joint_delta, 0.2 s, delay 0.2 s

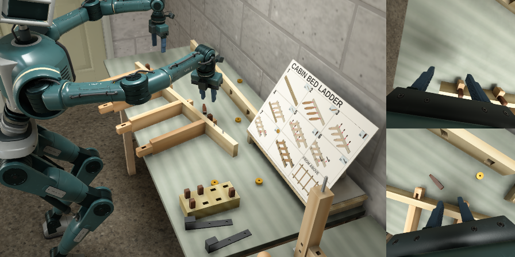R joints 99 28 -96 56 101 -80 -17, 638 -209 116, 16 15 -98, 69 -72 0, 34. L joints 97 36 -92 59 95 -97 -143, 585 292 114, -4 -1 -100, 23 -97 0, 75. Torso joints 269. Base. Camera 122 -1430 964, 28 75 -60, 94 -35 0

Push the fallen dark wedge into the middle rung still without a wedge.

R435474565453566551203500 B500500500
